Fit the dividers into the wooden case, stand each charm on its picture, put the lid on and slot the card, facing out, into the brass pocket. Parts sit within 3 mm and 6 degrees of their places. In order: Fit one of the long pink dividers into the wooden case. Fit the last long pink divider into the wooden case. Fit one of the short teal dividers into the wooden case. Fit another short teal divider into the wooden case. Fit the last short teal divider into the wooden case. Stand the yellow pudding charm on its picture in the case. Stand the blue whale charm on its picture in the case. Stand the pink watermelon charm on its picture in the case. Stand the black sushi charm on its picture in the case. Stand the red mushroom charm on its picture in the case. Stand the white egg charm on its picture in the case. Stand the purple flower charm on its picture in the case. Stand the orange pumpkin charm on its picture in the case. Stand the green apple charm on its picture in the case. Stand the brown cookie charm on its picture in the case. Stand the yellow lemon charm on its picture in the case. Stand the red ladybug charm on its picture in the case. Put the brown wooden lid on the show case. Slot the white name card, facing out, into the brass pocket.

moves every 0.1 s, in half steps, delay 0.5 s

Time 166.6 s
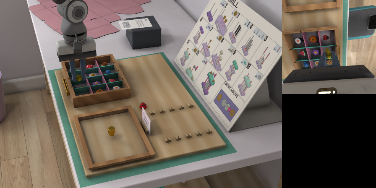C534 R448680547500600500404500471018e405545517

R502532502
R500526500
R498516498
R498510500
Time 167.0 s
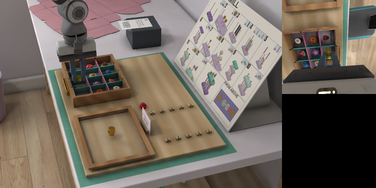C534 R449681547500600500404500470018e405545517

R500504500
hold
hold
hold
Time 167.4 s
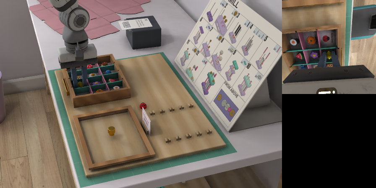C534 R449686547500600500404500470018e409549520

R500500500500500500510
R500500500500500500506
hold
hold
hold
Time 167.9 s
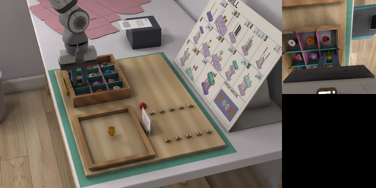C534 R449688547500600500404500470018e409549520

hold
hold
hold
R500484500
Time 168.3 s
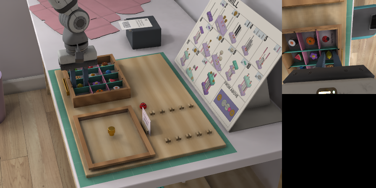C534 R449688547500600500404500470024e409549520

R500466500
R500456500
R504456498
R520470490500504500500
R540488481500506500511
R568500469500508502500
R587502461500512502500
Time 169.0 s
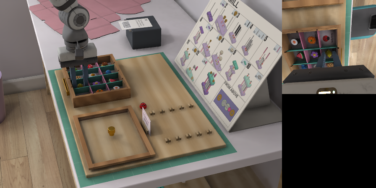C534 R449684547500600500404500470024e407548519

R597500455500514500500
R599500455500514498500
R599500455500514498500
R599500455500514500500
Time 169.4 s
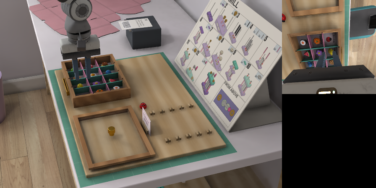C534 R453678545500600500404500473025e406545515

R595502457500514500500
R585504461500512498500
R558514473500508498500
R532522484
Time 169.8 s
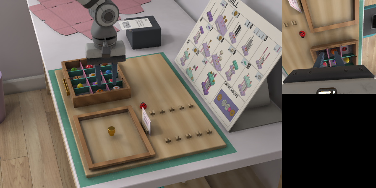C534 R473678536500600500402500482035e416551511

R514522494
R504512498
R500506500
hold
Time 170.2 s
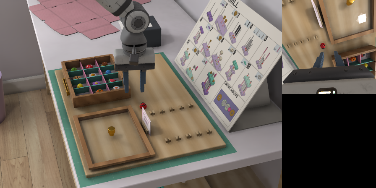C534 R494679527499600500400499492035e427559506

hold
hold
hold
hold
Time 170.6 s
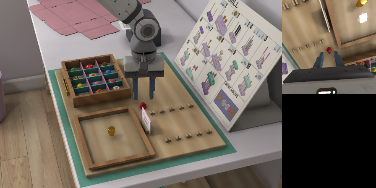C534 R498683525500600500400500494035e431563506

R498512500500504500500
R496524498500506500500
R498528498
R500524500
R500516500
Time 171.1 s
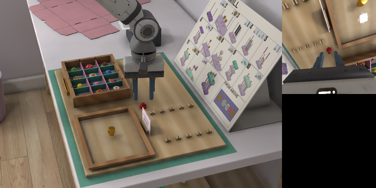C534 R498683525500600500400500493035e431563506

R500508500
hold
hold
R500500500500500500482
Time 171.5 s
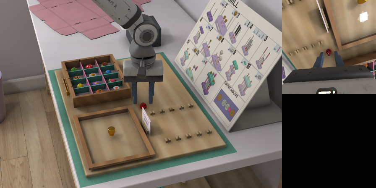C534 R498687524500600500400500496035e433565506

hold
hold
hold
hold
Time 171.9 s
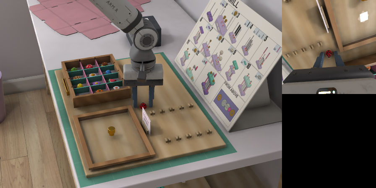C534 R498689524500600500400500496035e434566506

hold
hold
R500500500500500500495
hold
hold
